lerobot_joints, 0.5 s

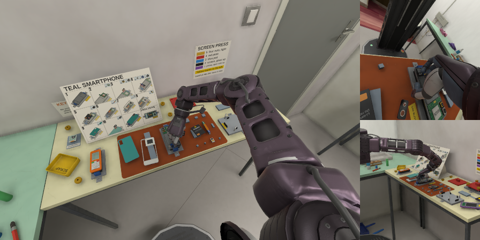R joints 85 29 -125 59 147 -76 -126, 473 -150 23, -6 5 -100, -71 70 8, 17, tips 14 19 91, 15 59 90, 5 36 62, -9 34 55, -18 33 50. Torso joints 614. Base. Head -20 49. Camera 125 -29 581, 62 -23 -75, -34 -94 0
{"j1.pos": 85.0, "j2.pos": 28.6, "j3.pos": -125.0, "j4.pos": 58.8, "j5.pos": 147.0, "j6.pos": -76.5, "j7.pos": -126.1, "grip.pos": 21, "thumb_x.pos": 13.6, "thumb_y.pos": 18.5, "thumb_z.pos": 90.8, "index_x.pos": 14.5, "index_y.pos": 59.1, "index_z.pos": 90.2, "middle_x.pos": 5.2, "middle_y.pos": 36.5, "middle_z.pos": 62.2, "ring_x.pos": -8.6, "ring_y.pos": 33.9, "ring_z.pos": 55.3, "little_x.pos": -17.6, "little_y.pos": 32.7, "little_z.pos": 50.3, "t1.pos": 613.6, "forward.pos": 0.0, "left.pos": 0.0, "turn_left.pos": 0.0, "pan.pos": -20.2, "tilt.pos": 48.6}

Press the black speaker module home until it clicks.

{"j1.pos": 82.0, "j2.pos": 27.9, "j3.pos": -122.8, "j4.pos": 55.6, "j5.pos": 145.2, "j6.pos": -77.3, "j7.pos": -127.1, "grip.pos": 23, "thumb_x.pos": 13.6, "thumb_y.pos": 18.5, "thumb_z.pos": 90.8, "index_x.pos": 12.7, "index_y.pos": 61.3, "index_z.pos": 94.1, "middle_x.pos": 5.2, "middle_y.pos": 37.0, "middle_z.pos": 62.0, "ring_x.pos": -8.6, "ring_y.pos": 33.8, "ring_z.pos": 55.3, "little_x.pos": -17.3, "little_y.pos": 32.8, "little_z.pos": 50.4, "t1.pos": 612.8, "forward.pos": 0.0, "left.pos": -0.1, "turn_left.pos": 0.0, "pan.pos": -20.1, "tilt.pos": 48.6}
